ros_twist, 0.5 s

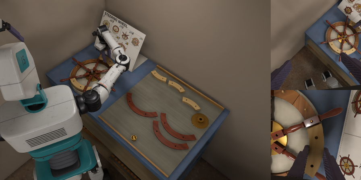R 545 -464 95, -1 0 -100, 41 -91 0, 35. L 417 51 529, 27 -25 -93, -23 -95 19, 128. Base. Camera -639 -185 1311, 55 -24 -80, -39 -92 0

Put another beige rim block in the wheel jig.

right_twist: {linear: {x: 0.002, y: 0.003, z: -0.012}, angular: {x: 0.00, y: 0.00, z: 0.00}}
right_gripper: {position: 0.025}
left_twist: {linear: {x: 0.000, y: 0.000, z: 0.000}, angular: {x: 0.00, y: 0.00, z: 0.00}}
left_gripper: {position: 0.128}
cmd_vel: {linear: {x: 0.000, y: 0.000}, angular: {z: 0.000}}
